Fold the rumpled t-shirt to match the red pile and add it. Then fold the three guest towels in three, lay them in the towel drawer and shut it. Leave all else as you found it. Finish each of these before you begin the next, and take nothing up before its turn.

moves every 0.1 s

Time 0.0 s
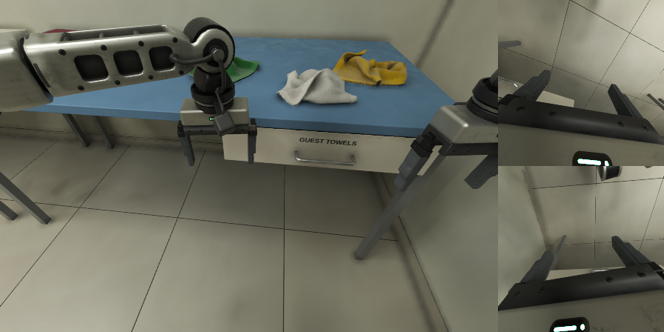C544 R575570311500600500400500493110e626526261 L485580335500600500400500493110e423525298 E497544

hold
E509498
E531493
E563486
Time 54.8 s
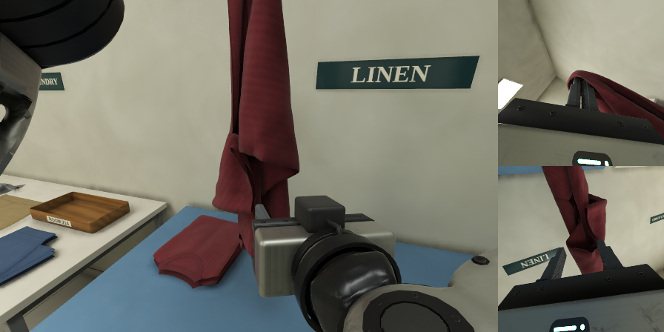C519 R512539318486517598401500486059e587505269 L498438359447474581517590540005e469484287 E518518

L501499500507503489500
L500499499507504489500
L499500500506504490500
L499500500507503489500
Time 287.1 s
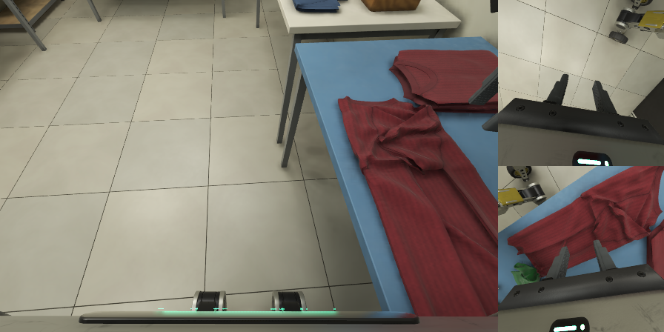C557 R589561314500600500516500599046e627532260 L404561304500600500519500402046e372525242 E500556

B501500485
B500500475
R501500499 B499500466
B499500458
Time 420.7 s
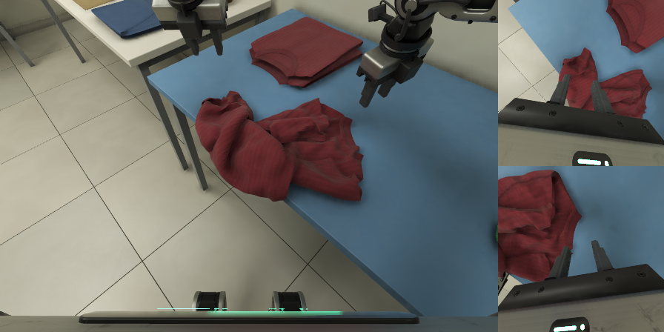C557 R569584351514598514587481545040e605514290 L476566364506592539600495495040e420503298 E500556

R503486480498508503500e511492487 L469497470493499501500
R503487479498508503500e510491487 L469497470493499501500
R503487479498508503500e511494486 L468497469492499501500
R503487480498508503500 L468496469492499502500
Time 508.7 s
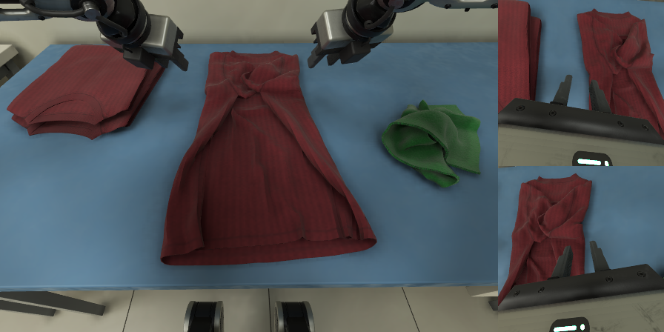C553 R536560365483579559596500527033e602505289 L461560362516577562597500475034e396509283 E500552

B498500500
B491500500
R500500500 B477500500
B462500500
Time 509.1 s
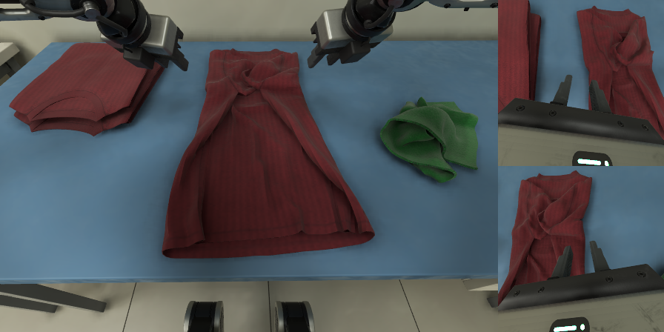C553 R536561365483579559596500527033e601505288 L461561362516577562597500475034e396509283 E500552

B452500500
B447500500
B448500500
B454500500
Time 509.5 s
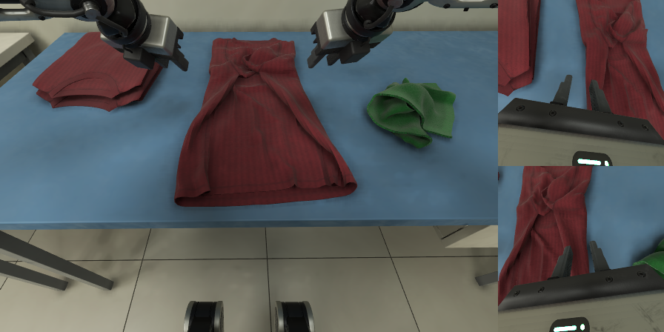C552 R536560366483579559596500527033e601506289 L461560362516577562597500475034e396509283 E500552

B466500500
B481500500
hold
hold
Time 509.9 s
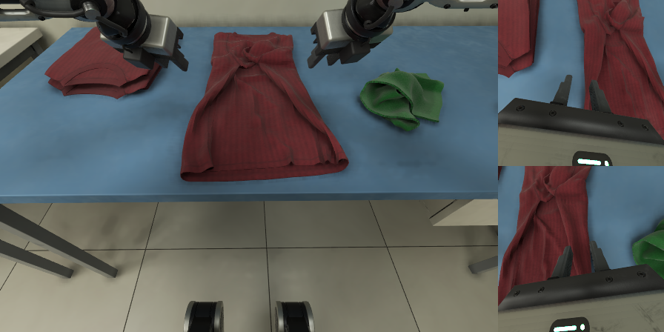C552 R536560366483579560596500527033e601506289 L461560362516576563597500475034e396509283 E500552

hold
hold
hold
hold
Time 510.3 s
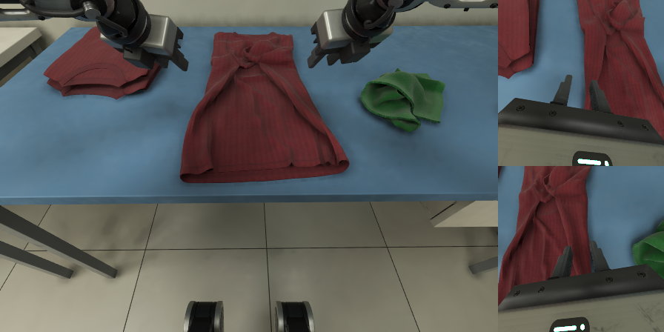C553 R536560366483579559596500527033e601506289 L461560362516577562597500475034e396509283 E500552

R504504484497502500500 L503504484497498500500
R508509467495505499500 L505509468494495501500
R510510461494506499500 L507509463494494501500
R510510462494506499500 L507510463493494501500
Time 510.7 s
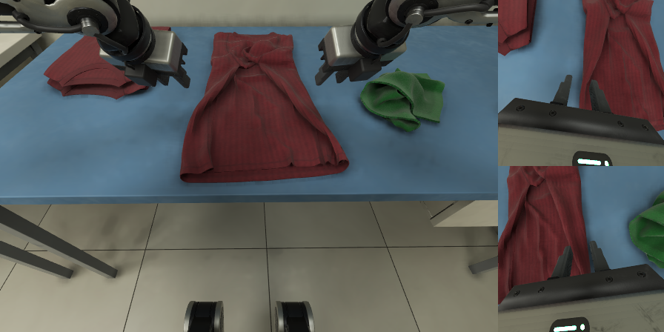C553 R540564352488583554598501521033e606506285 L464564349511581557598499482034e396508282 E500552

R510510463494506499500e512498487 L506511463493494501500e502494500
R510510462494505499500e511498487 L507510463493495501500e504493500
R510510462493505499500e511500487 L507510463493495501500e505495502
R509511462493506499500e510501488 L506511463493494501500e506496504
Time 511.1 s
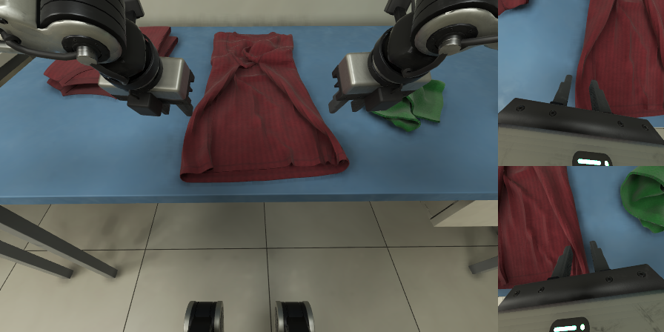C553 R544568335494588547599501512033e611505279 L467568332505587549600499491034e397506282 E500552

R509510462494506499500e509502489 L506510463493494501500
R509510462494506499500e510504489 L507510463492495501500
R509510462493505500500e510502487 L507509463493495501500
R508509465494505500500e509502488 L506509466494495501500
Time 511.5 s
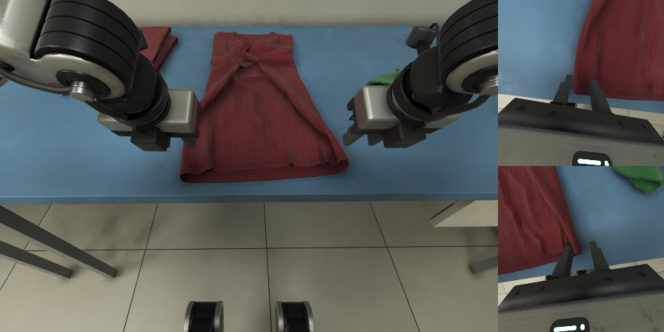C553 R549573318498592540600501504033e616507274 L470573316501592540600500499034e400504285 E500552

R506506479496503499500 L504505479496497501500
R502502494 L501502493
L500501500499500500500
hold
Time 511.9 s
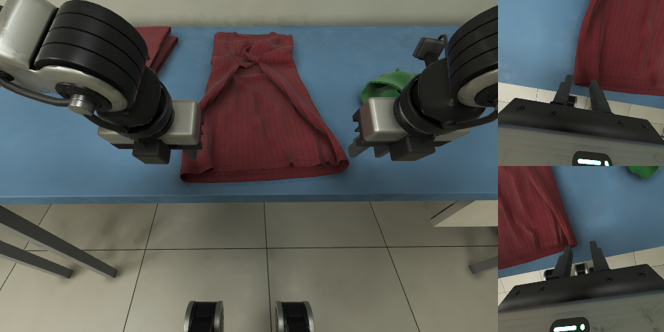C553 R550574315499593537600500502033e617507272 L471574312499593538600500501034e402504286 E500552

hold
hold
hold
R500500501
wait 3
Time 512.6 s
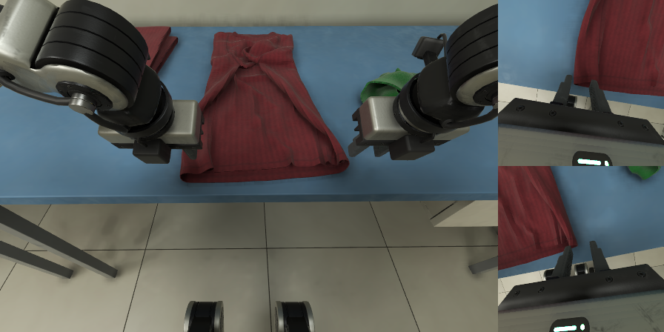C553 R550574315499593537600500502033e617507273 L471574312499593538600500501034e402504286 E500552

R492505506496500500496 L506505505496500500500
R485510511492500500491 L511511510492500500500
R483513514491500500500 L512514512491500500500
R484512513491500500495 L511513511491500500503
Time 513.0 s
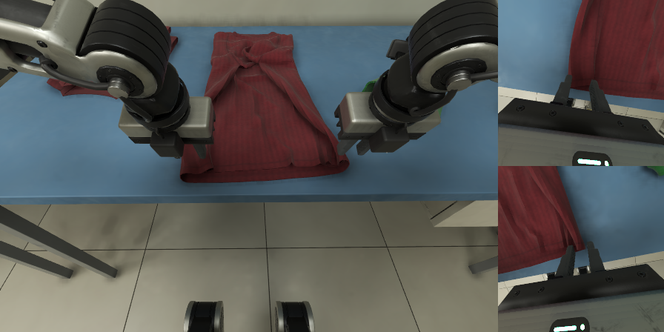C553 R544577319500596528600500502024e611506280 L475578316499596529600500501034e406506290 E500552

R484511512491500500500 L511512510491500500500
R484511512492500500500 L511512510492500500500
R490511507 L507511506495500500500
R497510502499500501500 L502509502
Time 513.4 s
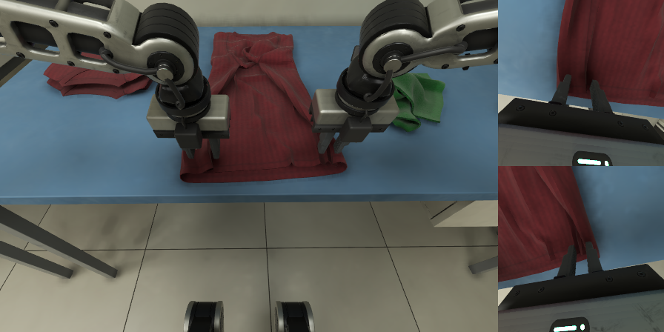C553 R538582323500598517600499502019e602507289 L479583320499599517600501501037e411510294 E500552

R500508500 L500508501
R500509500 L500509501
R500509500 L500509501
R500508500 L500508500
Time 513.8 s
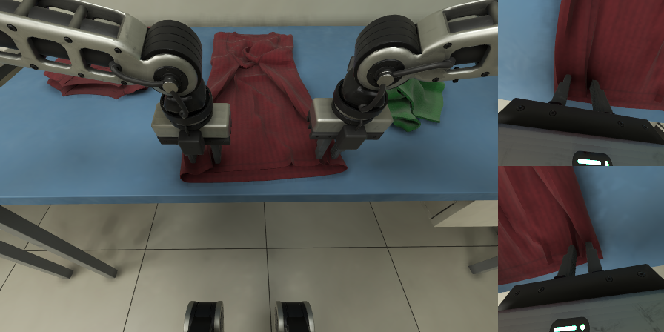C553 R538586324499598517600500502019e602509290 L479587320499599517600500501037e412512296 E500552

R500505499
hold
L500500500500500500497
R500501500500500500496 L500501501500500500492
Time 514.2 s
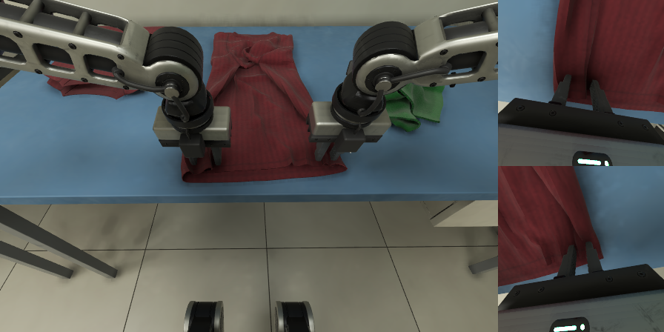C553 R538587323499598518600500502019e602510290 L479588320499599517600500501034e412512296 E500552

hold
L500500500
R500501500500500500496 L500500500500500499490
L500500500500500499490
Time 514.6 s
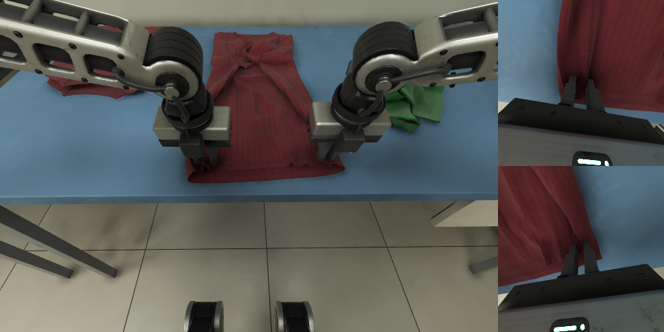C553 R538587324500598518600500502012e602510290 L479588320500598517600500501019e411512296 E500552

L500500500500500500500
hold
hold
R500501500499500500497 L500501500500500500494
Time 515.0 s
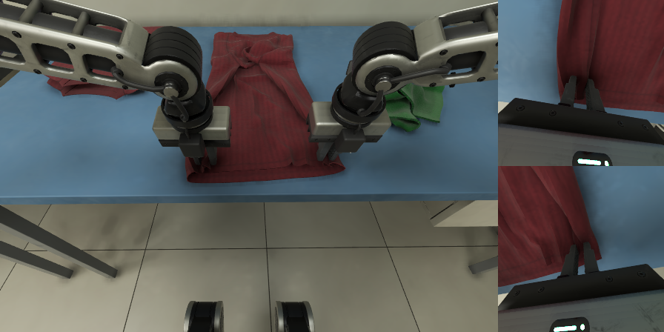C553 R538587324500598518600500502012e602510290 L479588320500598517600500501019e412512296 E500552

R500501500499500500507
R500501500500500500500 L500500500
hold
hold
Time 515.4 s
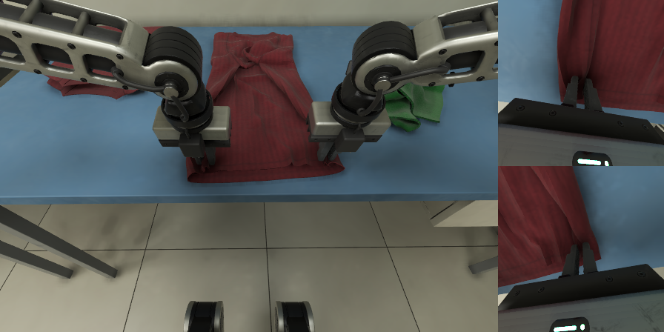C553 R538587324500598517600500502009e602510290 L479588320500598517600500501013e412512296 E500552

R500501500500500500497 L500501500500500500494
hold
L500500500500500500503
R500501500500500500504
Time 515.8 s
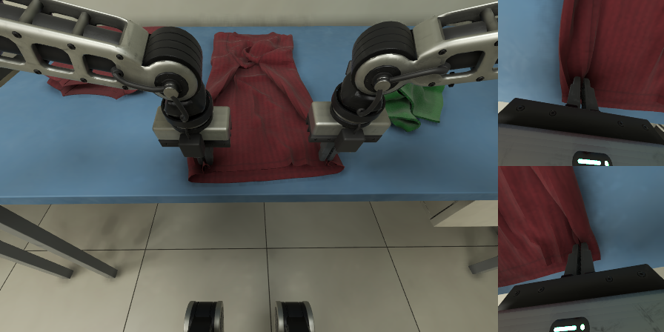C553 R538587324500598518600500502003e602510290 L479588320500598517600500501005e412512296 E500552

R500501500500500500497 L500500500500500500497
hold
R500500500 L500499501
hold
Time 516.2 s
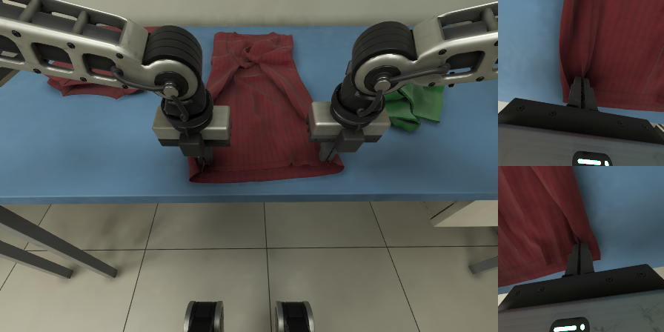C553 R538587323500598517600500502002e602510290 L479588320500598517600500501003e412512296 E500552

R500499500 L500499500
hold
hold
hold
R497495499 L502495499
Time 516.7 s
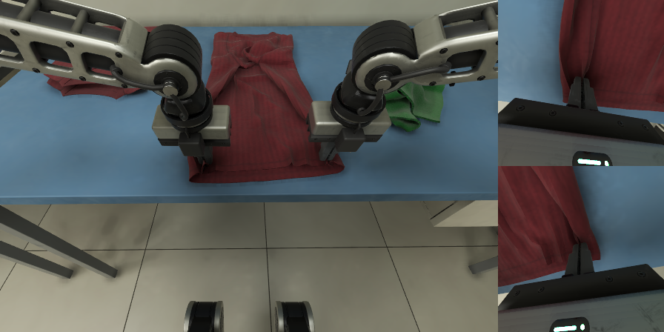C553 R538587323500598517600500502002e602510290 L479587320500598517600500501003e411512296 E500552

R493489498 L505490498
R491487497e494490501 L506488498
R492489497 L505489498
R495493498 L503493499e502492499
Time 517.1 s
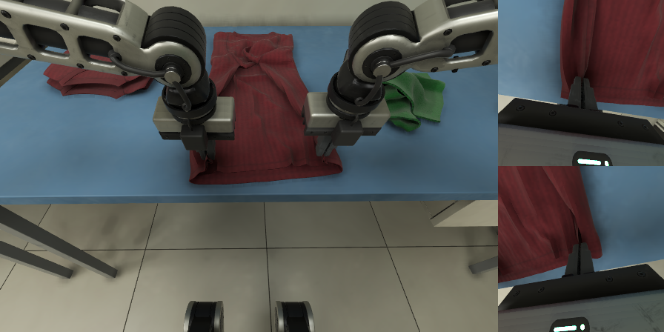C553 R535582322500598518600500502002e600506290 L481583320500598517600500501003e413510296 E500552

hold
hold
hold
hold
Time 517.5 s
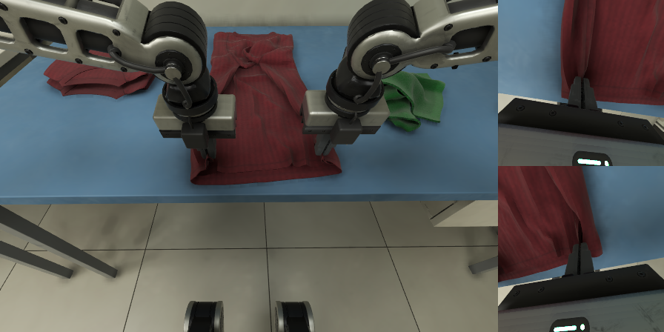C553 R534581322500598518600500502002e600506290 L481582319500598517600500501003e413509295 E500552

R494496497500499506500 L502499498500501495500
R487492495500498512500 L504497496500501490500
R484491494500498514500 L504496495500502489500
R484492495500498513500 L504497495500502489500
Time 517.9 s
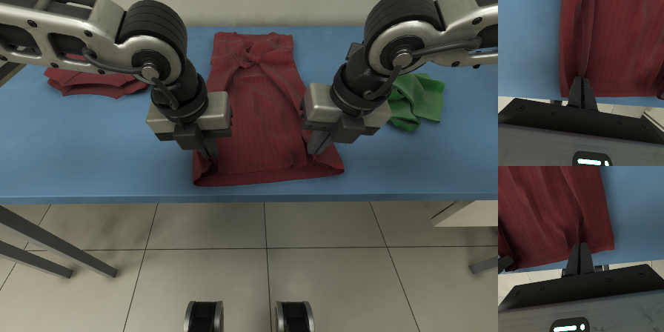C553 R529578320483597517599516504002e604508288 L483581318513598518599487499003e408510293 E500552

R485497495500498511500 L504500495500501490500
R486503494500498510500 L504503496500501492500
R486505495500498510500 L504504496500502493500
R487505495500498509500 L504504496500502493500
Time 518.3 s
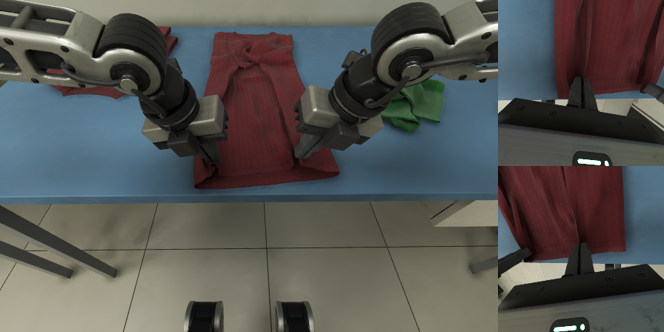C553 R523579317468593516595531507002e607512287 L484582316526595517597474497003e402514290 E500552

R487504495500499509500 L504503495500501492500
R487504495500499509500 L504503495500501493500
R492502497 L502502498500501496500
hold
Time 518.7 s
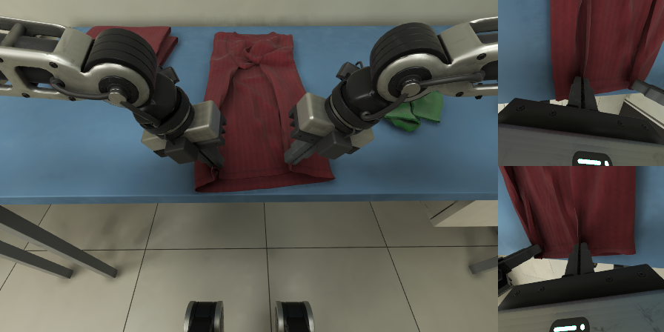C553 R519580316459590515591540508002e608515286 L486583315534593517594467495003e399517288 E500552

hold
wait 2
R492504500500499504500 L499502500500500496500
R485508500500498508500e498507504 L499503501500501493500
R482510500500498509500 L499503501500502492500
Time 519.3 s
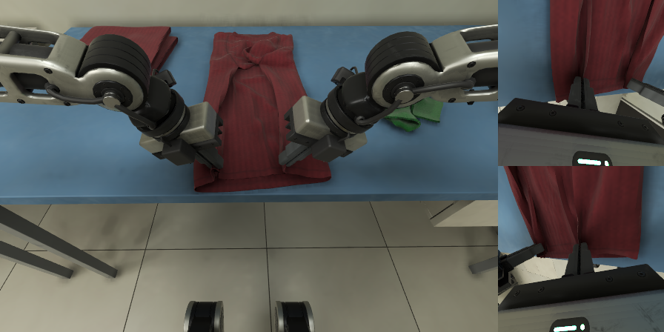C553 R516582316456588515590543509002e607517287 L485584315537591517593463495003e396519286 E500552

R483509500500499509500 L499504501500501492500
R488508500500499507500 L499506501500501494500
R494507501 L500506501
R498505500500500501500 L500504501500500499500
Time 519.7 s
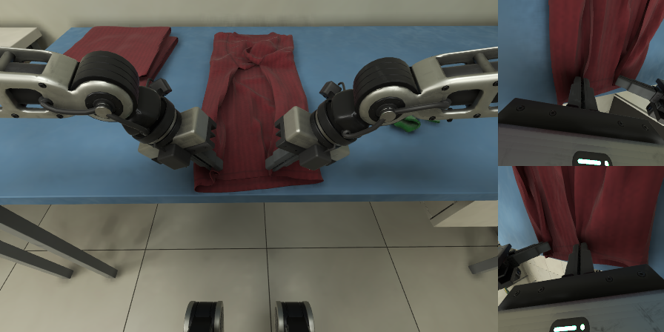C553 R510586316446583514584553511002e606521289 L485586315546587516589454493003e393523284 E500552

R499502500
hold
R500500500
hold
R500501500 L500502500
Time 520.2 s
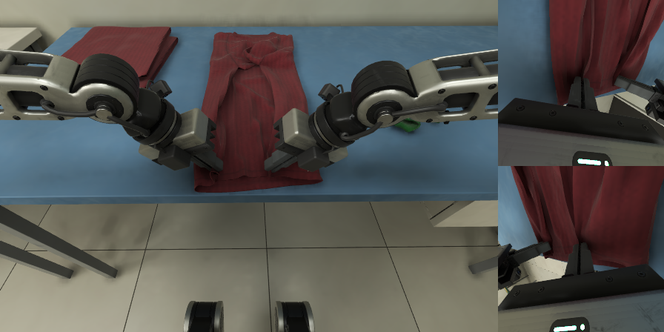C553 R510586316445583514584553511002e606521289 L485587315547587517588454493003e393524283 E500552

R500503500 L500503500
hold
L500502500
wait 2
R500502495 L500502495
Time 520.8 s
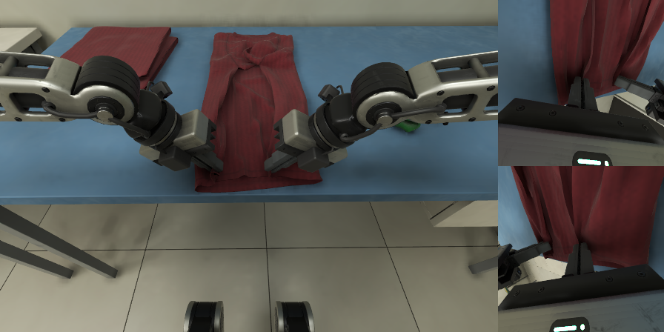C553 R510587316445583514584554511002e606521289 L485587315547587517588454493003e393524284 E500552

R499501490 L500501489
R499501487 L499502487
R500502487 L499502487
R500502487 L499502487
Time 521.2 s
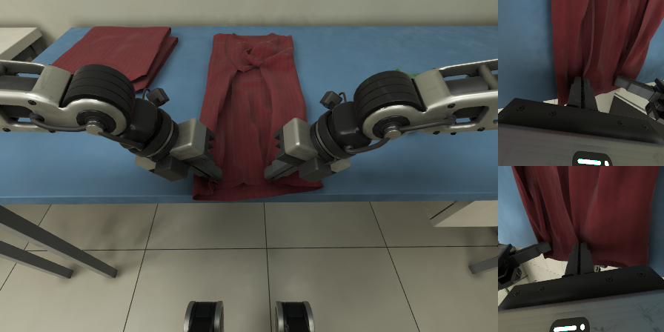C553 R509587310445582514584554511002e607522289 L485587310547587517588454493003e391524282 E500552

R499501487 L499502487
R499501487e501498499 L499502487e498497498
R500502488e500499499 L499502487
R500501492e501500499
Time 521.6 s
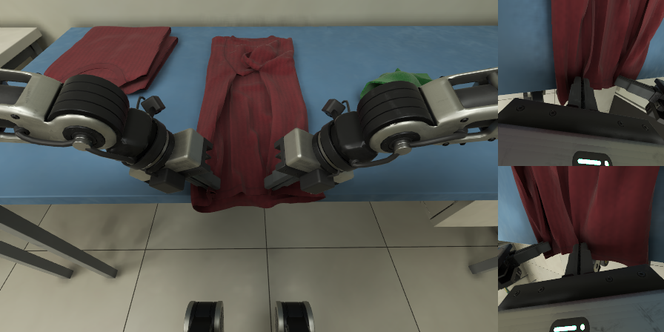C553 R509587306445582514584554511002e608521288 L485587305547587517588454493003e390523281 E500552

L500501497
hold
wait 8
R500498500 L502498499
R500494499499500500510 L503495499499500500510
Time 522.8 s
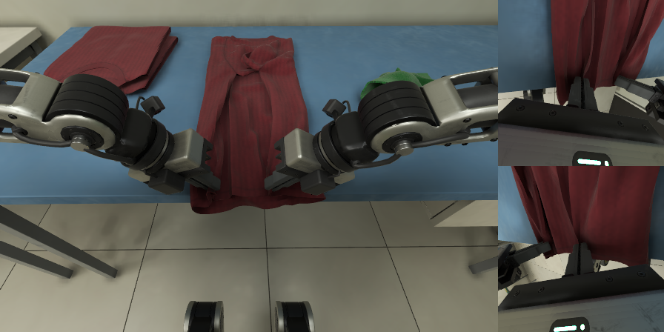C553 R509586305445583514584553511002e608521288 L485586305547587517588454493003e390523281 E500552

R500494499500500500507 L503495500500500500506
R500497500500500499508 L502497501500500501509
R500498501500500498500 L501498500
R500498501500500498507 L501499500500500501507
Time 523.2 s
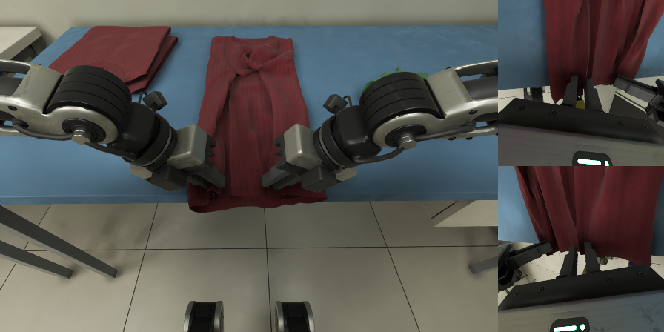C553 R509584305447584514585552511015e608519288 L486585305546587516589455493014e391522282 E500552

R499498500 L501499500
R500496500500501498500 L500496500500500501500
R505485501500501494500 L496484501500499505500
R508476501500501492500 L494474502500498508500
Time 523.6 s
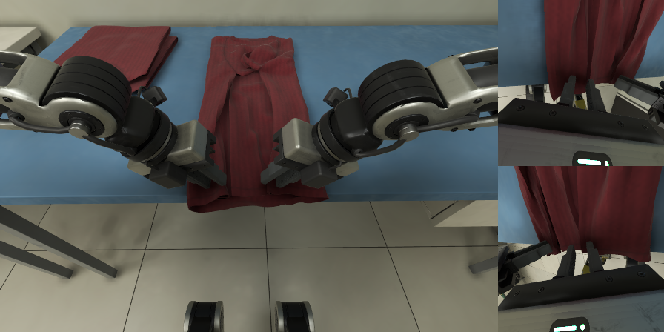C553 R510581305451586514587548510022e607516288 L485581305542589516591458494021e392519282 E500552

R506482500500501494500 L496481501500499506500
L498494500
hold
L500500500
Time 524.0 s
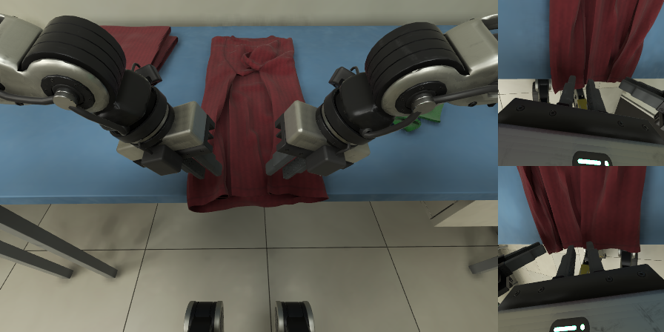C553 R512576305456589515590543509022e606513288 L484576305537591517593463495021e393516283 E500552

R501500504501500500500 L500499504501500501503
R507498523504502497500e498494500 L496497523504499503500
R513495543507503494503e497491501 L491495543507498504500
R515494551508503493500e495493503 L489495551508497505500
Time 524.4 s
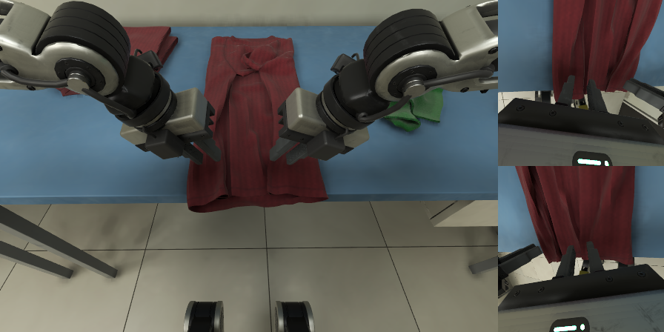C553 R514576313459589519591540509023e605511288 L483576312535592521594466494024e395515284 E500552

R516494551509503493500 L489494551509497506503
R516493552509503494500 L490494551510497506500e510492507
R516493552509503494504 L489493552510497506500
R516494551509504493500 L489493552509497505500
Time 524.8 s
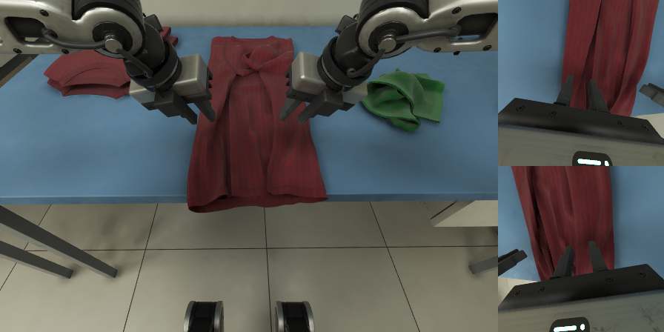C553 R521573339470589534595528510029e602510290 L477573338524590536597477495027e399512287 E500552

R516493551510504493500 L490493551509497505503
R516493551510503493500e487496508 L490493551509497506500
R516493551509503493503e485496509 L490493551510497506500
R516492551509504493500e484498510 L489493551510497505500
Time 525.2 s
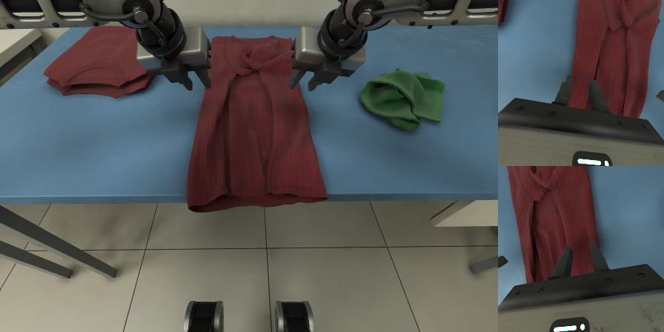C553 R528569362481586548598517508032e596509294 L472569360514586549599486496030e406512292 E500552

R515493551509504494500 L489493551509497505504
R515493551510503494500 L489493551509497506500
R516493551510503493504 L490493551510497506500
R516492551510504493500 L490493551510497505500e526503512
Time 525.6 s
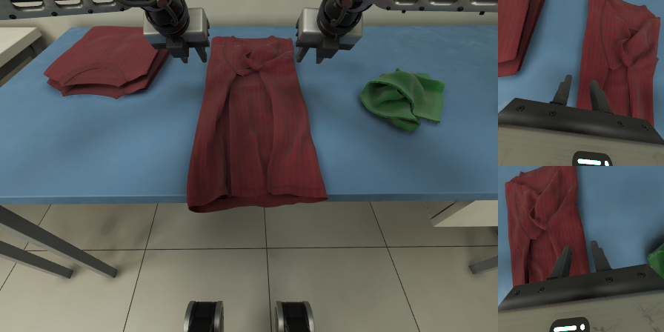C553 R535566384493580560600506505036e587510299 L466566383504580560600495499034e415514298 E500552

R514492547509503494500 L490493547509498505500
R508495529 L494495529506499503500
R502498509502501499500
L501499501501500500500
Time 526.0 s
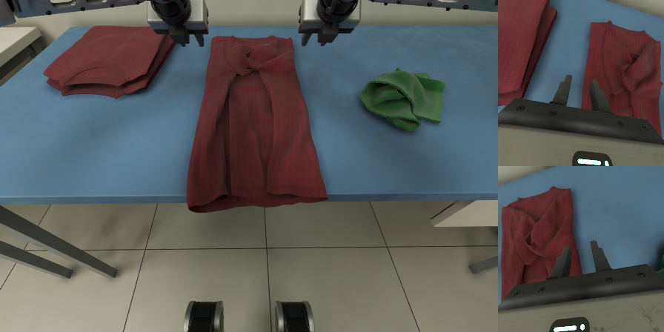C553 R538564398499575566600500502036e580513303 L463564396499575567600500501034e422515301 E500552

R499500499501500500500
R500501500
B502500500
B509500500
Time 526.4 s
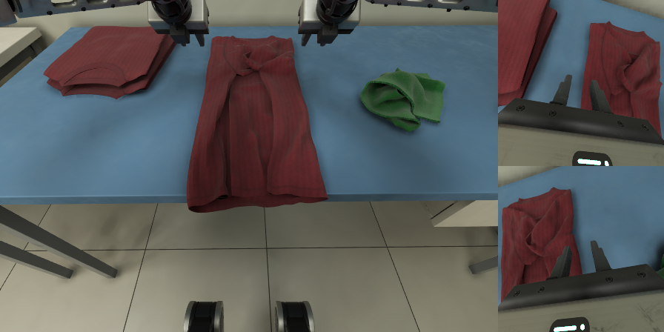C552 R538564398499574567600500502036e581513303 L463564396499574567600500501034e422515301 E500552

B523500500
B538500500
B549500500
B554500500
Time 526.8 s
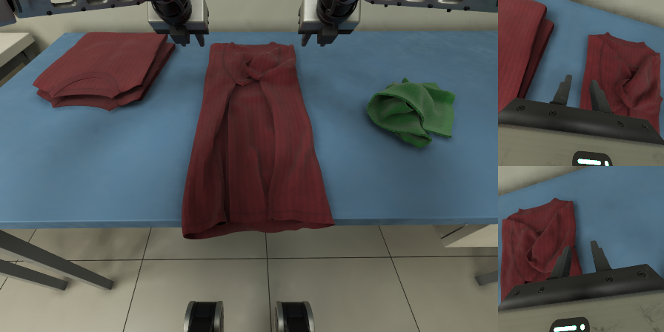C552 R538564397499574567600500502036e581513306 L463564396499574567600500501034e422515304 E500552

B553500500
B547500500
B536500499
B521500499
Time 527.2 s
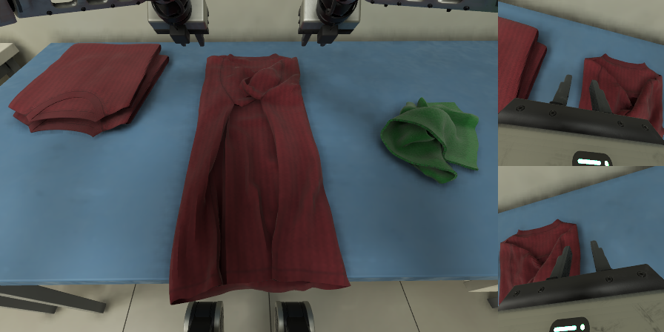C553 R538564397499574567600500502036e581513302 L463564396499574567600500501034e422515301 E500552

hold
L500498498
hold
hold
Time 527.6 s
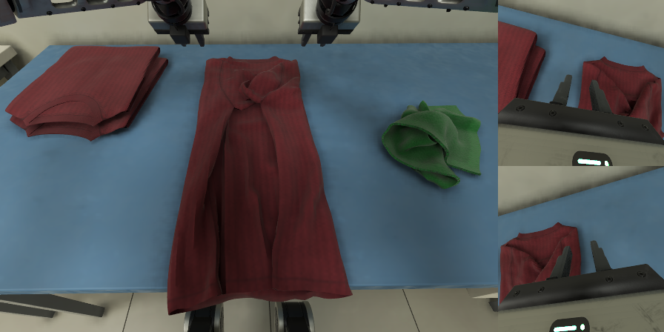C552 R538564397499574567600500502036e581513303 L463564396499574567600500501034e422515301 E500552

hold
hold
hold
L501500500
L504501499499502499500
